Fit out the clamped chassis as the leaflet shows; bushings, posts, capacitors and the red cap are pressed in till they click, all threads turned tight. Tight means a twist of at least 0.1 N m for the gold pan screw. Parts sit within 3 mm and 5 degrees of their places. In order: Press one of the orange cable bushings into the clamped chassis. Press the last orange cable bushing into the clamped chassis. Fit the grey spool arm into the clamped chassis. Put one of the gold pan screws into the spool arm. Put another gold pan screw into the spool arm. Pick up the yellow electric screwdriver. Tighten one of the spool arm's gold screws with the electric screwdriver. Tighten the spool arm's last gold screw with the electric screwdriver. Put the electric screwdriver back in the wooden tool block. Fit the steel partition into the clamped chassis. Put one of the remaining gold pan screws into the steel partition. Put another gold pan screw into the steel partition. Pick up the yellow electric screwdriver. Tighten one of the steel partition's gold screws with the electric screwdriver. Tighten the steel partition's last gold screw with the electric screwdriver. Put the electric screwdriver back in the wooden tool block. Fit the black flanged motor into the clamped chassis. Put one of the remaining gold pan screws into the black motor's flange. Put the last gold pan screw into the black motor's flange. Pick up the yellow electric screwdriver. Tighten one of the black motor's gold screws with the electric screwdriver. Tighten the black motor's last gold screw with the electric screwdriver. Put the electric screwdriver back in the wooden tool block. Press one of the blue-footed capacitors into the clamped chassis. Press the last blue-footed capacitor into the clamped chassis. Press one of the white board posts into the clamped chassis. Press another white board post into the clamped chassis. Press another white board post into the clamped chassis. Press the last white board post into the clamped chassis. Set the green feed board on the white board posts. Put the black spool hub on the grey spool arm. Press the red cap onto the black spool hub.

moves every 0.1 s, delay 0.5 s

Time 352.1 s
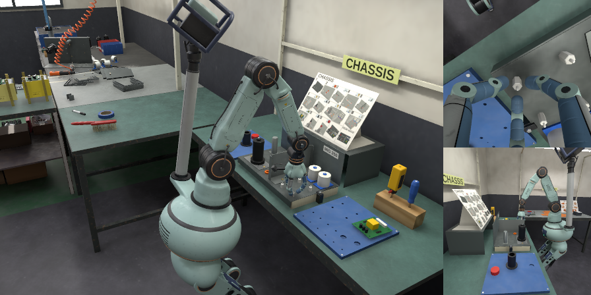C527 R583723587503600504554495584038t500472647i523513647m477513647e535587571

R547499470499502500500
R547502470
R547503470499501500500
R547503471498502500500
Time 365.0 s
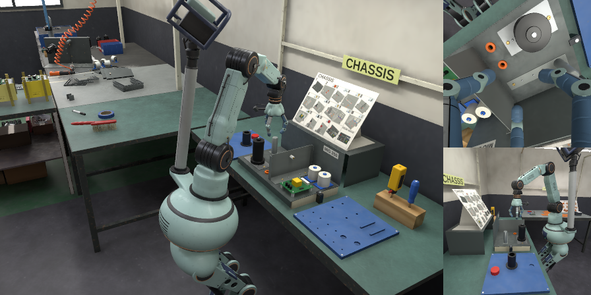C527 R565685666501600498554501584066t500459646i536520646m465520647e521585600

B508528500
B507523500
B506518500
B504513500
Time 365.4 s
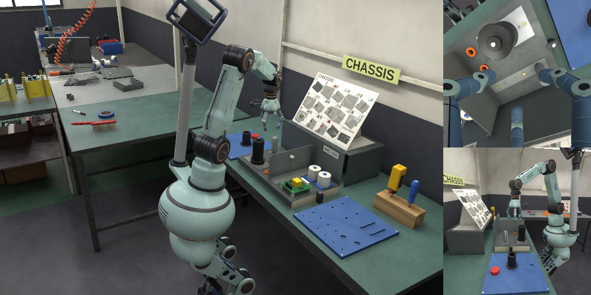C527 R563686679501600498554501584066t500459646i536520646m465520647e518585615

B502507500
hold
hold
hold
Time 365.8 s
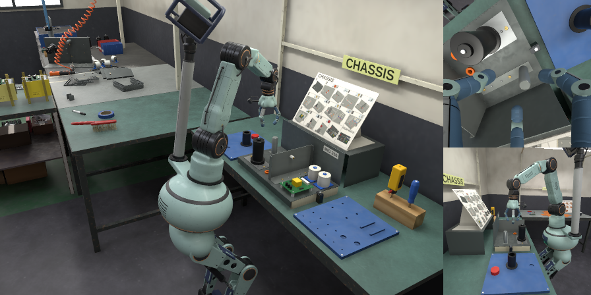C527 R562685691501600498554501584066t500459646i536520646m465520647e516585626

hold
hold
R498503505
R495507511
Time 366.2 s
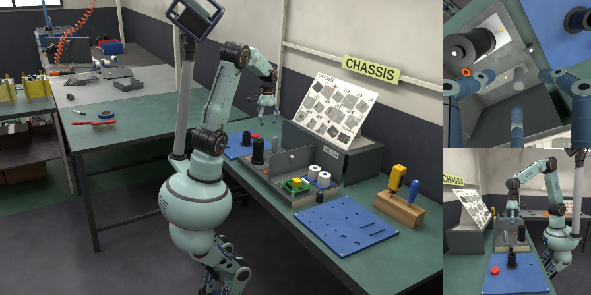C527 R561685692501600498554501584066t500459646i536520646m465520647e516585628

R490513522
R485517532
R482521539501500500500
R480523542
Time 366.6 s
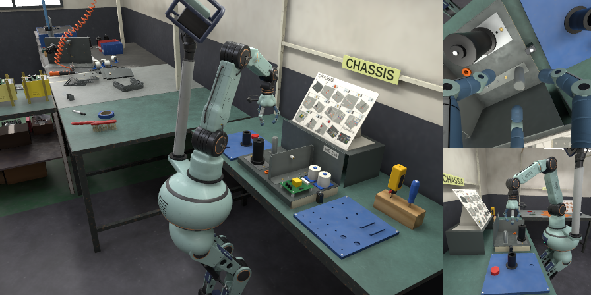C527 R561686692501600498554501584066t500459646i536520646m465520647e516586629

R480523543501500501500
R480523543
R480524543
R481526542
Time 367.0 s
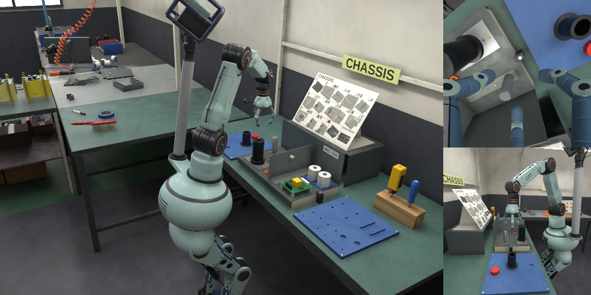C527 R554694708501600498554501584066t500459646i536520646m465520647e518590638

R485527534502500500500
R488527525
R493522513
R498516504
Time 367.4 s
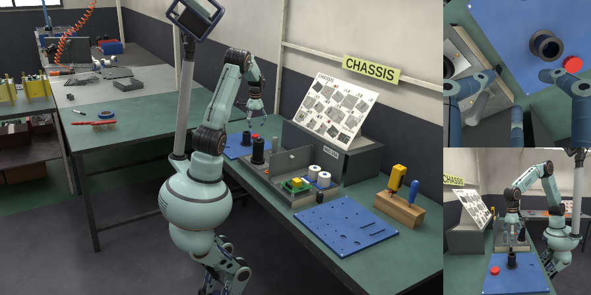C527 R546703724500600498554501584066t500459646i536520646m465520647e520599654

R501508500
hold
hold
hold
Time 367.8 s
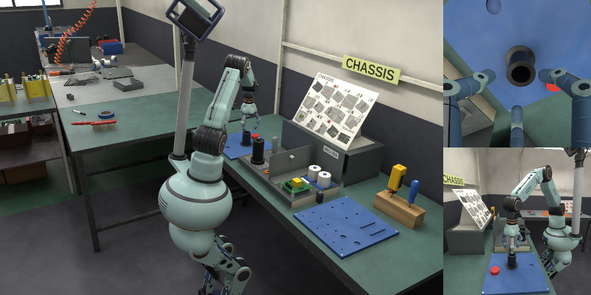C527 R541714736500600500554500584066t500459646i536520646m465520647e519608664

hold
hold
R500500499
hold
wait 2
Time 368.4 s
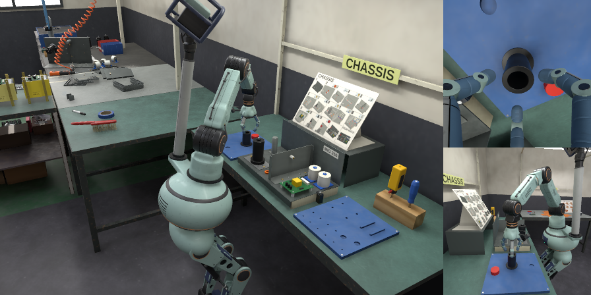C527 R541716736500600500554500584066t500459646i536520646m465520647e520608665

R499504500
R498508501
R498513502
R498516502
R499514501
R499509500
R500505500
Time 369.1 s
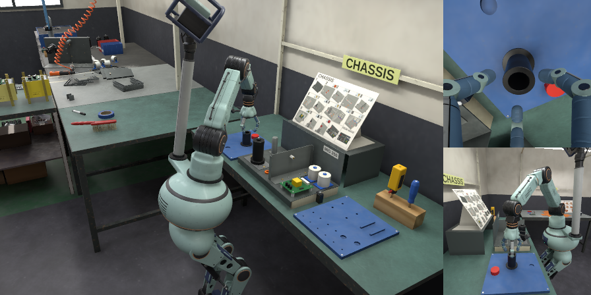C527 R540719736500600500554500584066t500459646i536520646m465520647e520609665

hold
hold
Rt500504500i496498500m504498500
hold
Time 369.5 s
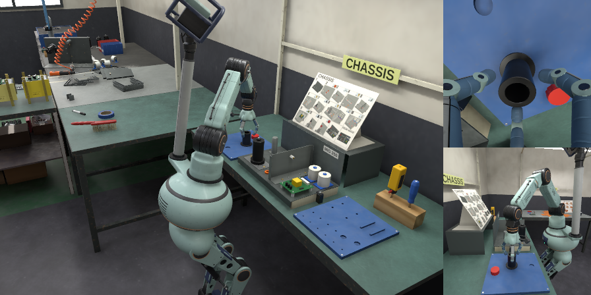C527 R540724736500600500554500584066t500459646i536520646m465520647e520611667

Rt500504500m504498500
Rt500504500i496498500m504498500
Rt500504500i496498500m504497500
Rt500504500m504497500
Rt500504500i496498500m504498500
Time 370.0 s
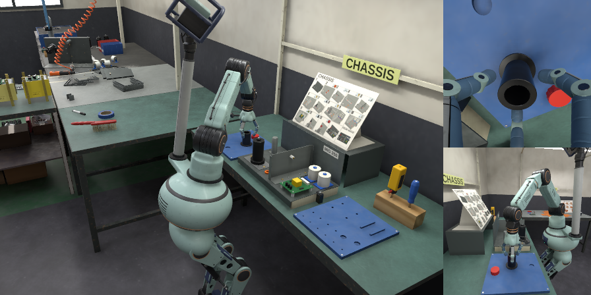C527 R540724736500600500554500584060t500462646i533519646m468519647e520612668

Rt500504500i496498500m504498500
Rt500504500m504498500
Rt500504500i497498500m504498500
Rt500507498i490494497m510494496
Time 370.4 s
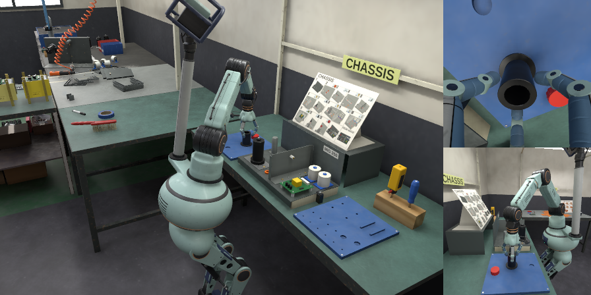C527 R540724736500600500554500584051t500466646i529517646m471516647e520612668

Rt500524489i470482483m530482482
Rt500537478i456474464m544474463
Rt500540474i453473458m546474458
Rm545475460
Ri453473458
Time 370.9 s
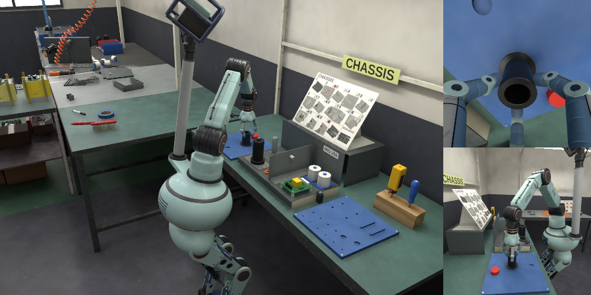C527 R540724736500600500554500584044t500470646i526515647m475515647e520612668

Rt500537476
hold
hold
R500494500
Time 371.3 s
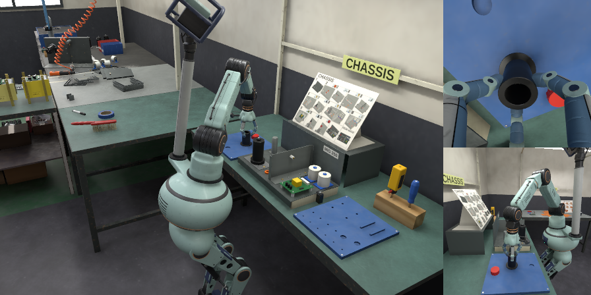C527 R540724736500600500554500584040t500473645i525515646m477513645e520612668

R501487498
R505477493
R511469486
R518466478
R523466472
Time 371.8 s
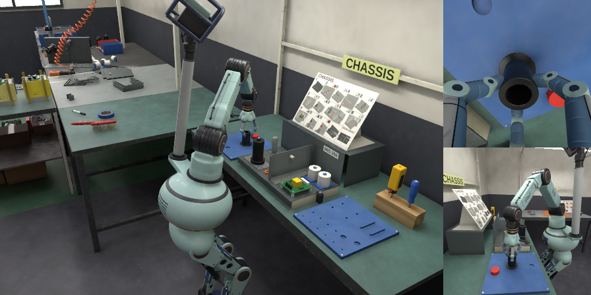C527 R540724736500600500554500584040t500473644i525515646m477513645e520611667

R526467469
R526468468
R526468468
R526468469
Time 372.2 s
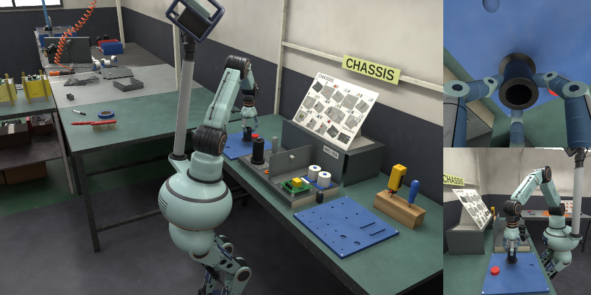C527 R545711730501600500554499584040t500473644i525515646m477513645e520604659

R527469468t500537477i453472457m545476460
R528471466
R528478465
R528485465
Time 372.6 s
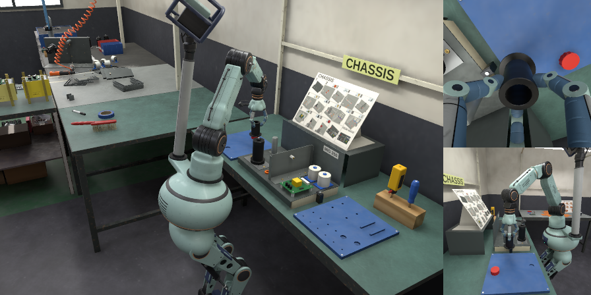C527 R555699718500600501554499584040t500473644i525515646m477513645e521595646

R524495470
R517505478
R509511489
R503511497
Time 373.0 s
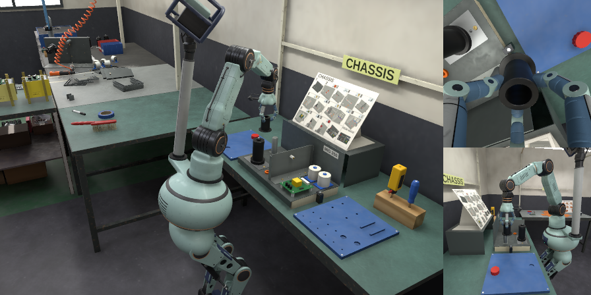C527 R567686704500600501554499584040t500473644i526515646m477514645e521590636

R500507500
R500502500500501500500
R500500500
hold
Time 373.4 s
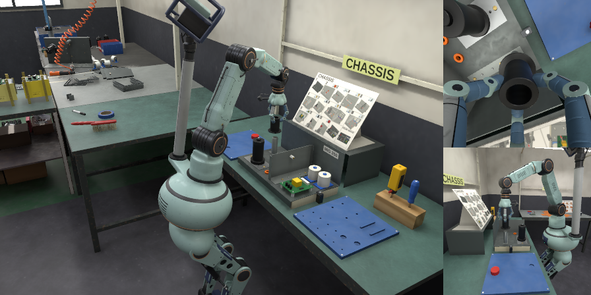C527 R576686692500600500554500584040t500473644i526515646m477514645e523589632

R500501500
R500504500
R499508499501500501500
R499512499502500501500
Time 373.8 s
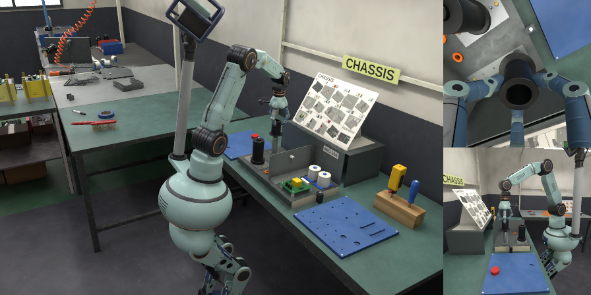C527 R576688692500600500555500584040t500473644i526515646m477514645e523589632

R500515499502500501500
R500518499
R500522500i453472456m546476460
R500525500
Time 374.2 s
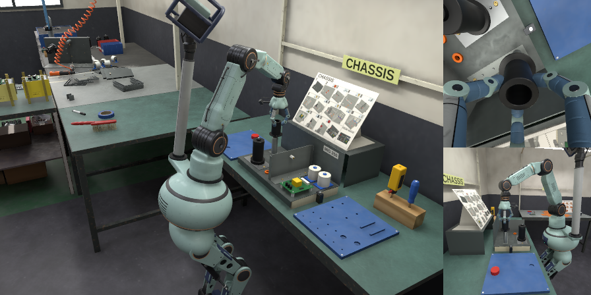C527 R576690692500600501555500584040t500473644i526515646m477514645e524590632

R500527499
R500526500
R500527500
R500525500
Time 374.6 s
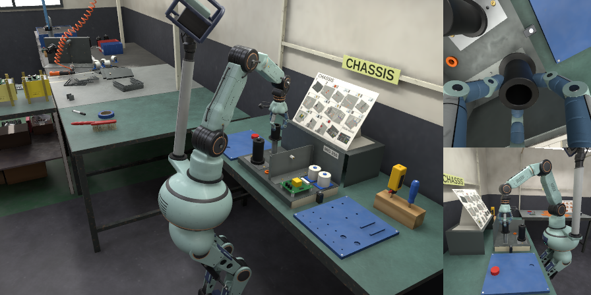C527 R576698692499600502555499584040t500473644i526515646m477514645e526591634

R500521500
R500514500
R500508500t500529485i460477471m537480474
R500503500t500510496i484491494m515492494
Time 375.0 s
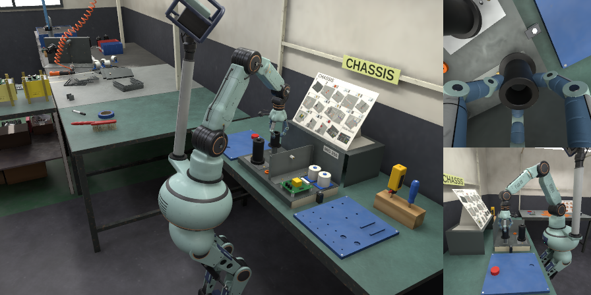C527 R576708692499600502555499584040t500473644i526515646m477514645e530595638

Rt500499500i501500500m499500500
Rt500497500i502501500m498501500
Rt500496500i503502500m496502500
Rt500491501i506504500m491505501
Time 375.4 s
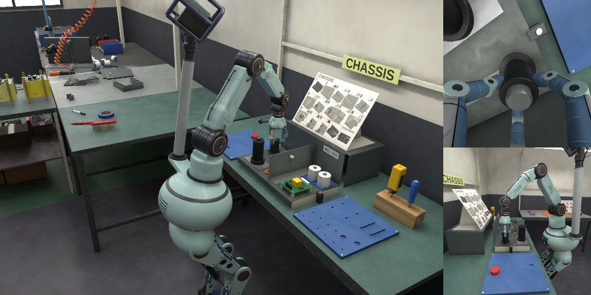C527 R576716691499600502555499584040t500473644i526515646m478514645e532597641

Rt500490501i506504500m490505501
Rt500494501i504502500m493503500
Rt500498501i501501500m497501500
hold
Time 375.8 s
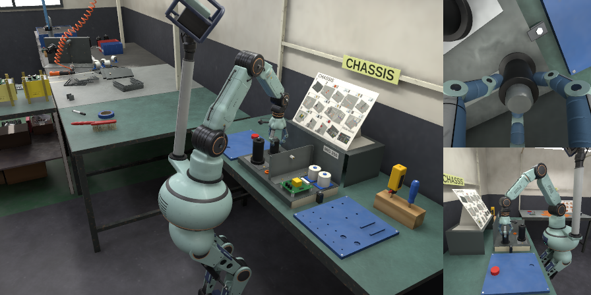C527 R576716692499600502555499584046t500470645i529516646m475515645e532598641

hold
R500494500
R500487500t500499500i501500500
R500481500m499500500
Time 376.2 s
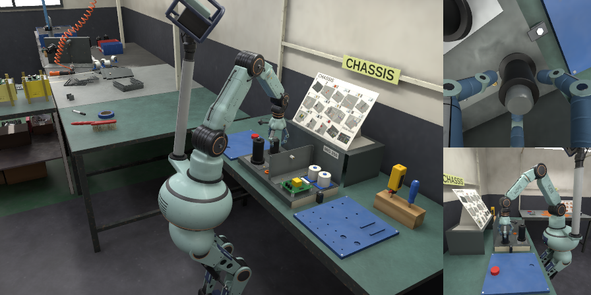C527 R576717691499600502555499584062t500461646i534520646m466519646e532598641

R499478502
R495477511
R489482522
R484492535499500500500
R480502545
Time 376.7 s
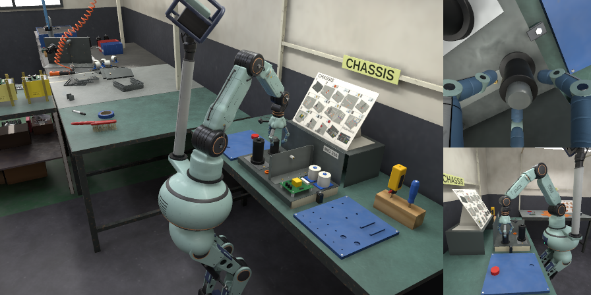C527 R576713691499600502555499584063t500461647i534520646m466520646e531596639

R480511549
R481516549500500500500
R484519550
R487519550500499499500
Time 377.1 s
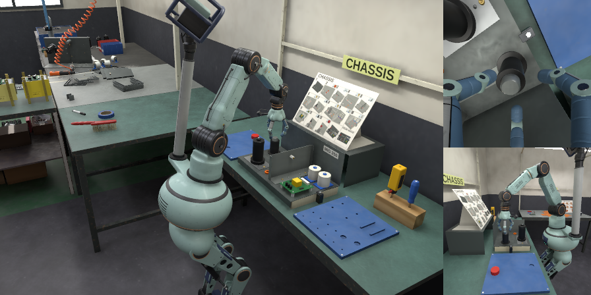C527 R573704698499600502555499584064t500460646i535520646m465520646e528595641

R490519551
R491519551500500500500
R491520551
R492522549
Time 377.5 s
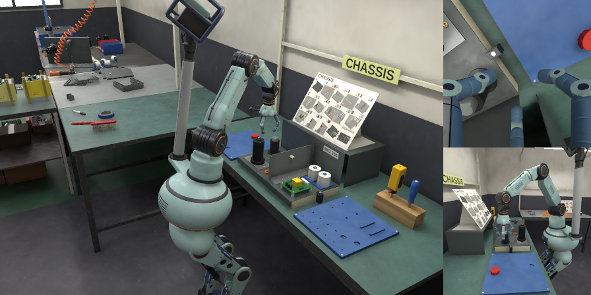C527 R563710722499600501555500584064t500460646i535520646m465520646e528604655

R493525540
R493526529
R496523517501500499500
R499517506
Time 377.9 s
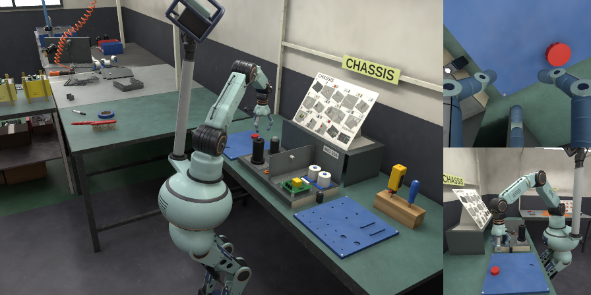C527 R559717742499600499554501584064t500460646i535520646m465520646e528621671

R500509501
hold
R500500500500500500500
hold
